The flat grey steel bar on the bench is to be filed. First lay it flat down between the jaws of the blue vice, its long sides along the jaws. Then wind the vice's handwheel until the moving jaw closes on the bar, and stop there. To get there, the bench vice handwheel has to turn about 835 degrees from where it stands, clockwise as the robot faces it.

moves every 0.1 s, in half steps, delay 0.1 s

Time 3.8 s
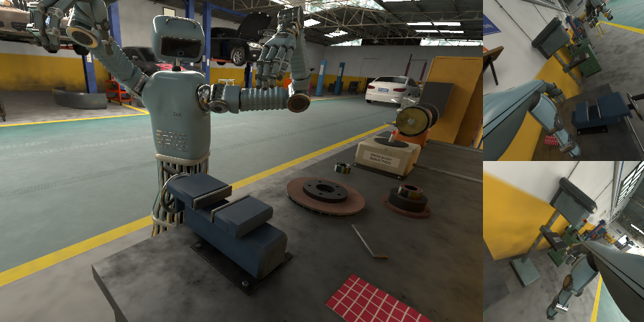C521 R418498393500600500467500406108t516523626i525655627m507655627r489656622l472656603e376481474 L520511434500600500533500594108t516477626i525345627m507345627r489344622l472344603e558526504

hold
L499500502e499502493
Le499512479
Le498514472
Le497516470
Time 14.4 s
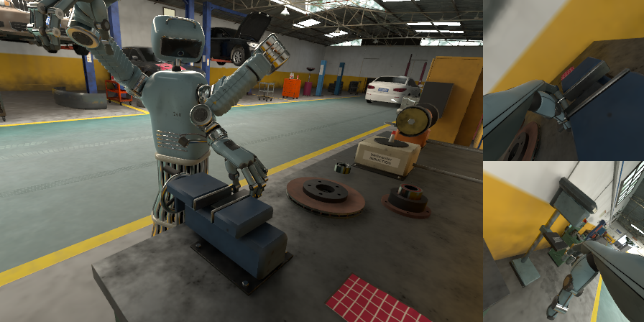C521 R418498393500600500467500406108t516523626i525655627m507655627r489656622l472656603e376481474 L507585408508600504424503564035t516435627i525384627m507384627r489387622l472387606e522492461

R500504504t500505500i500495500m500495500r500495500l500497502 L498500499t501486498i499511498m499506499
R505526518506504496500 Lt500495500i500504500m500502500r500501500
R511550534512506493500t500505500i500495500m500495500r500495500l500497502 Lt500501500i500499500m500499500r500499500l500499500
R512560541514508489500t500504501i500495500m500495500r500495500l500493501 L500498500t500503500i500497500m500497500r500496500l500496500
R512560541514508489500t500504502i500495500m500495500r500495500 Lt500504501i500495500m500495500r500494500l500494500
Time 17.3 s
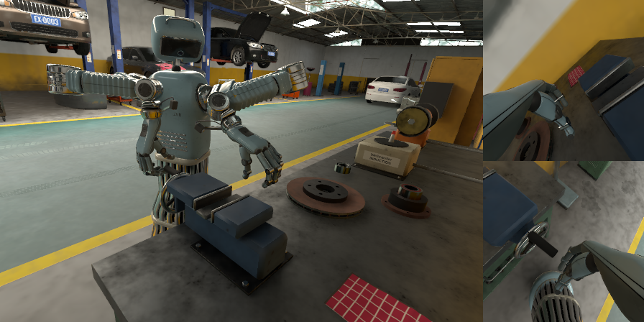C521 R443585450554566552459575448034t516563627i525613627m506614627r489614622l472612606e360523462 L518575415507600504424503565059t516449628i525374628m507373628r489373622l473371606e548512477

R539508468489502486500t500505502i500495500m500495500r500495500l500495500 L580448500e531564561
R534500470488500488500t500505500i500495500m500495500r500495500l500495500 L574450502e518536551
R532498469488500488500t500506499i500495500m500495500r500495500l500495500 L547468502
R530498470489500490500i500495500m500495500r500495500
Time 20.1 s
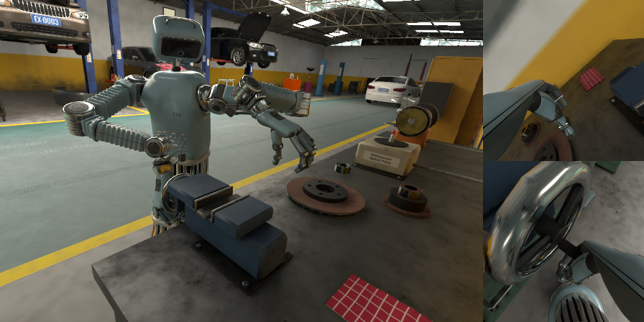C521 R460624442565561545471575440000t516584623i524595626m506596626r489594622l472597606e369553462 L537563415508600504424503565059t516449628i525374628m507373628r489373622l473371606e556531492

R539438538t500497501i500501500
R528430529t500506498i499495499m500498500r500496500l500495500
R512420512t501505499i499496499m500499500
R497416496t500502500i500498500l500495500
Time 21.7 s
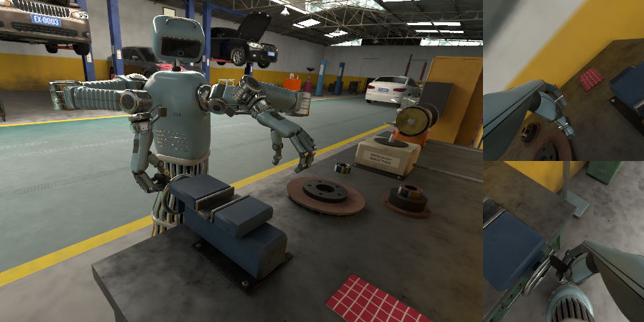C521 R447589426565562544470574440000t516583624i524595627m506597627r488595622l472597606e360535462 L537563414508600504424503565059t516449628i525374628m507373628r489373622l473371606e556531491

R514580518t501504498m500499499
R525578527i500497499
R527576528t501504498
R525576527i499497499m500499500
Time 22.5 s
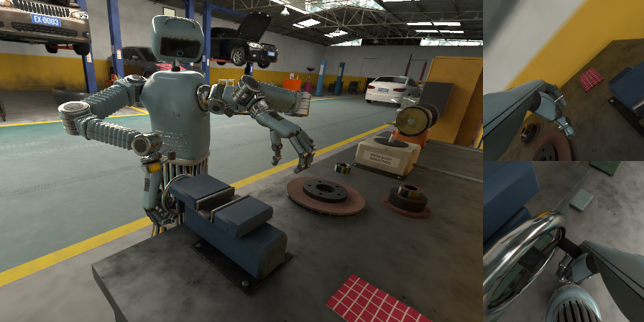C521 R454622432565561545471575441000t517585624i524594626m506596626r489594622l472596606e366554463 L536563414508600504424503565059t516449628i525374628m507373628r489373622l473371606e556531491

R562486562t500494502i501503501m500502501r500506500l500506500
R552460553t500493502i500504501m500503501
R541442544 L496500498
R535434534t500502499i499497499m500500499r500496500l500496500
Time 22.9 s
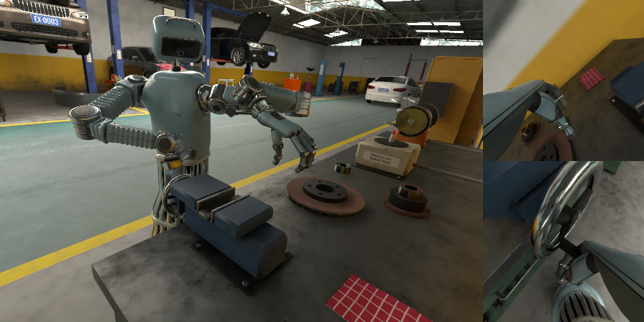C521 R466621445565562544470574440000t517580625i525597627m506597627r489598622l472600606e374555462 L537563415508600504424503565059t516449628i525374628m507373628r489373622l473371606e556531492

R517422515t500505498m500499499
R498416499t500502500i500497500m500499500
R489414490t500498501i500501500m500501501 L499498502
R488416488m500501501
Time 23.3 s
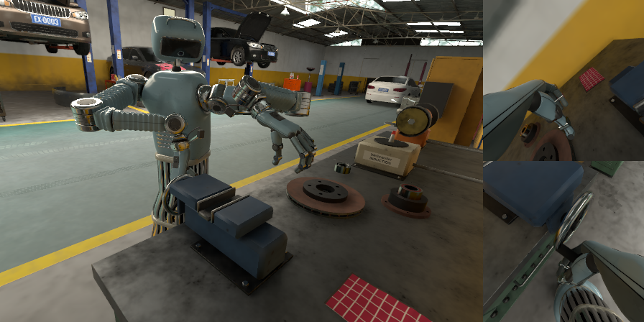C521 R470605449565562544470574440000t516582624i524595627m506598626r489594622l472597606e377547459 L537563414508600504424503565059t516449628i525374628m507373628r489373622l473371606e556531491

R477426474t500499500
R461440455i500499500
R452450447t500501500
R449458445t500502500i500498500m500499500
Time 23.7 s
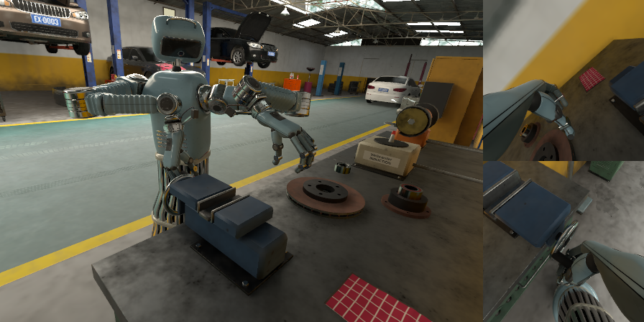C521 R465589443565562544470574440002t516580625i524597627m506598627r489594622l472596606e373537458 L537563415508600504424503565059t516449628i525374628m507373628r489373622l473371606e556531492

R444476441t500502499i500498499
R441496437t500502499r500505500l500506500
R444520441t500502499i500498499m500499499r499500500l500500499
R450540448r500499500l500499500
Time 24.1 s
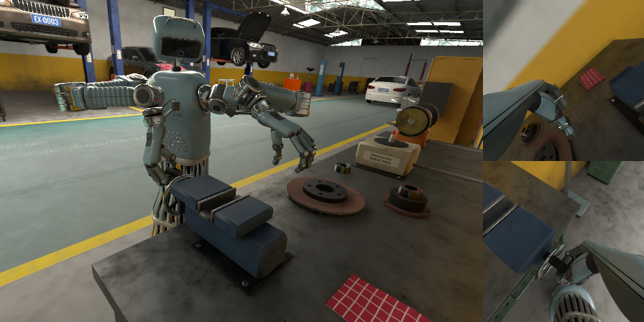C521 R454584430565562544470574440000t517582625i524596627m506597627r489595622l472597606e365535460 L537563415508600504424503565059t516449628i525374628m507373628r489373622l473371606e556531492

R472562471t500502499i500498499r500499500l500499500
R494576495t500503499i500498499r500499500l500499500
R515580516
R524576524t500503499i499498500m500499500r500499500
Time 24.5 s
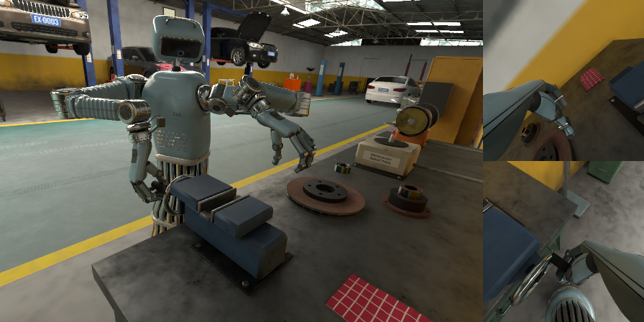C521 R448597424565562544470574440000t516583624i524594626m506597626r489595622l472598606e362541462 L537563414508600504424503565059t516449628i525374628m507373628r489373622l473371606e556531491

R522566524t501503499
R516554518t501503498i499497499e511540505 L498500499
R508544511t501504498
R507536508i500496499
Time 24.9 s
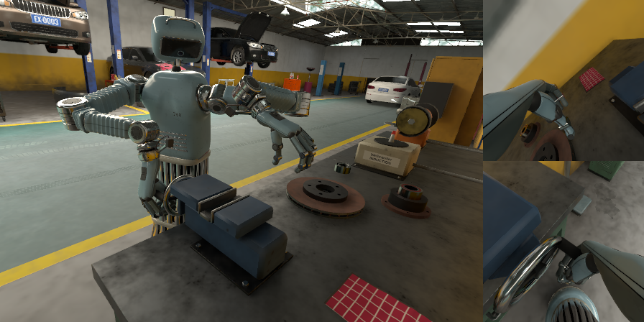C521 R452611427565562544470574440000t517584624i524595626m506596626r489594622l472597606e365550463 L537563414508600504424503565059t516449628i525374628m507373628r489373622l473371606e556531491

R508530511t500502499i500498499 L501498503
R510524511t500498501i500501500m500501500
R510518511t500494502i500503501m500503501 L501500503
hold
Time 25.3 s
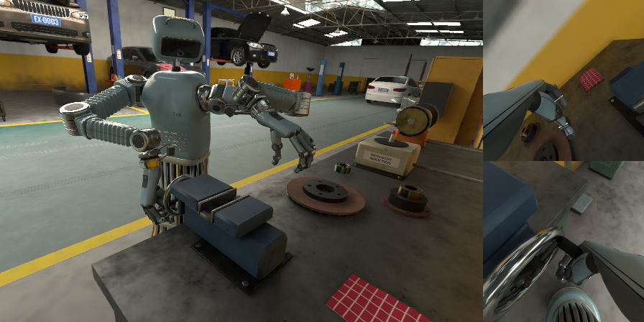C521 R452616428565563544470573439000t516584624i524594626m506596626r489594622l472597606e365553463 L537563414508600504424503565059t516449628i525374628m507373628r489373622l473371606e556531491

Rt500498500i500501500m500501500
Rt500507498i500496499m500498500
Rt501513495i499492497m500495498
Ri499492498m500496499
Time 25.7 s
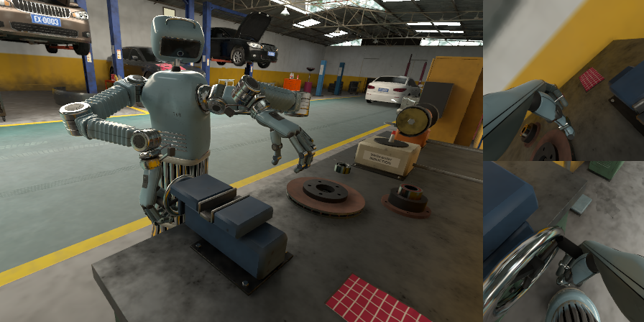C521 R452616428564563543469573439001t517580625i524596626m506598627r489594622l472597606e366553463 L537563415508600504424503565059t516449628i525374628m507373628r489373622l473371606e556531491

Rt501509496
Rt501504498i499497499m500501500
Rt500499500i500501500m500502501
Rt500495501i501504501m500503501
Rt500493502i501505501m500503501
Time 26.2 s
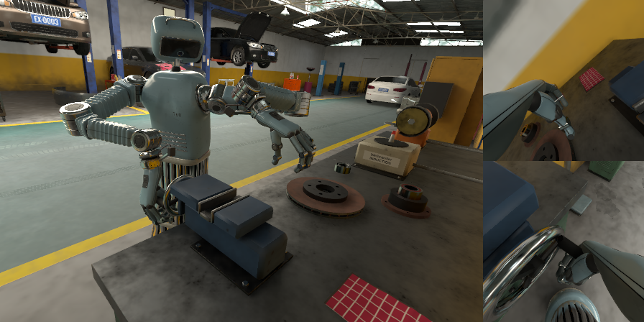C521 R452616428564563543469573439000t516583624i524594626m506596626r489594622l472597606e366553463 L537563415508600504424503565059t516449628i525374628m507373628r489373622l473371606e556531491

Rt500496501i501503501
Rt500504499i499497500m500499500
Rt501511496i499492498m500496499
Rt501514495i498491497
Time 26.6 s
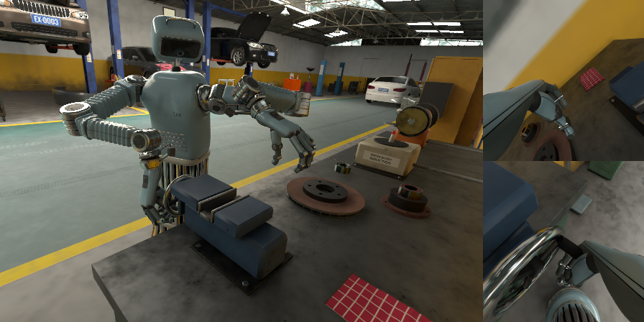C521 R452616428564563543469573439000t516580625i525596627m506598627r489594622l472597606e366553463 L537563415508600504424503565059t516449628i525374628m507373628r489373622l473371606e556531491

Rt501510496m500497499 L501500498
Rt501504499i499498499m500500499
Rt500499500i500501500m500502500
Rt500495501i501503501m500503501
R508510511t500494501i501505501m500503501
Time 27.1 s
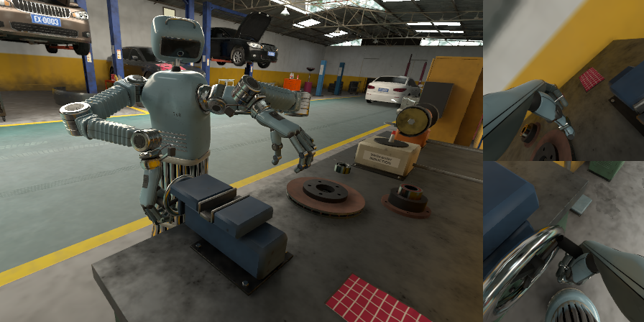C521 R452616428564563543469573439000t516584624i524594626m506596626r489594622l472597606e366553463 L537563414508600504424503565059t516449628i525374628m507373628r489373622l473371606e556531491

R503492508t500492503i501508501m500507501r500506501l500505501
R495474506t500488503i501515501m500514501r500516501l500513501
R486470511t499478503i500518501m500516501r500516501l498521501
R475480521t500488501i500514500m500514500r500518499l500518500
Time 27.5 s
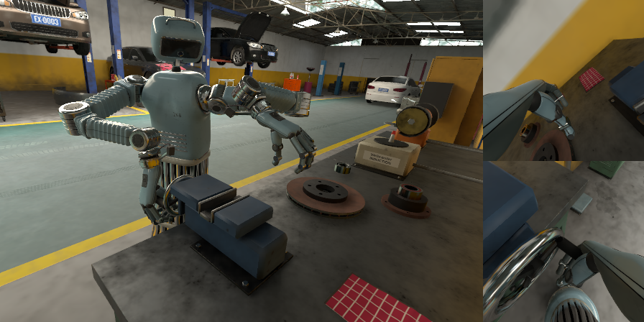C521 R452614428564562545470574440013t516574627i525603627m506604627r489600623l472602607e365552463 L537564414508600504424503565059t516449628i525374628m507373628r489373622l473371606e556531491

R462488529500500500500t500493500r500511499l501512499 L499498502
R452486537504500502500t501499500 L498500499
R445484547508500506500
R440484553510500511500t501502499
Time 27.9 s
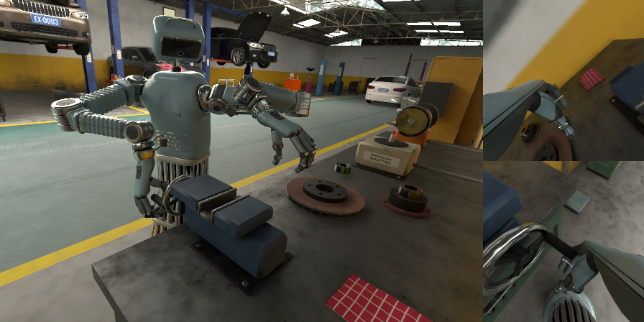C521 R444611434565562544469574440040t516561629i525617628m506617627r489617622l472620607e356550466 L537563414508600504424503565059t516449628i525374628m507373628r489373622l473371606e556531492

R438482557512500512500t500502498
R443484555512498512500
R466490535509498509500
R488496512
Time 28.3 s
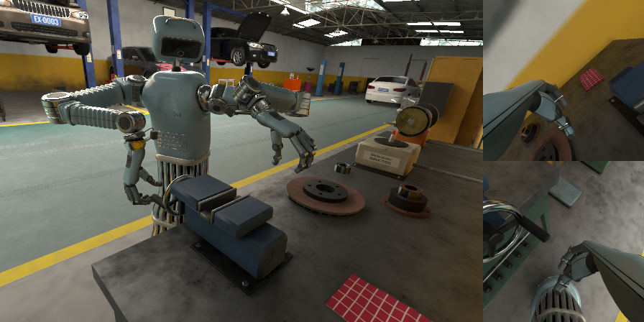C521 R431607446560564549463576446040t516561628i525617627m506617627r489618622l473621606e347546470 L537563414508600504424503565059t516449628i525374628m507373628r489373622l473371606e556531491

hold
L500500500
hold
hold
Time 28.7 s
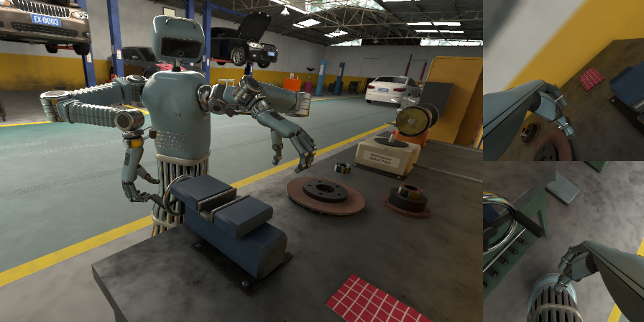C521 R429607448558564550462576447040t516561628i525617627m506617627r489618622l473621606e346545471 L537563414508600504424503565059t516449628i525374628m507373628r489373622l473371606e556531491

hold
hold
hold
hold
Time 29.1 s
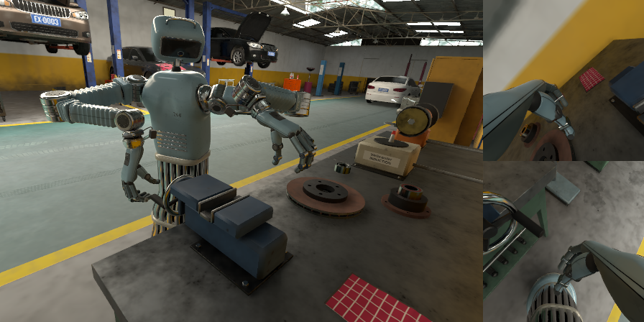C521 R429607448558564550462576447040t516561628i525617627m506617627r489618622l473621606e346545471 L537563414508600504424503565059t516449628i525374628m507373628r489373622l473371606e556531491

hold
hold
hold
hold
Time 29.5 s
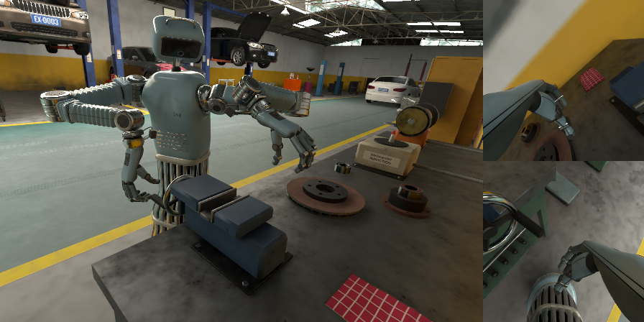C521 R429607448558564550462576447040t516561628i525617627m506617627r489618622l473621606e346545471 L537563414508600504424503565059t516449628i525374628m507373628r489373622l473371606e556531491

done
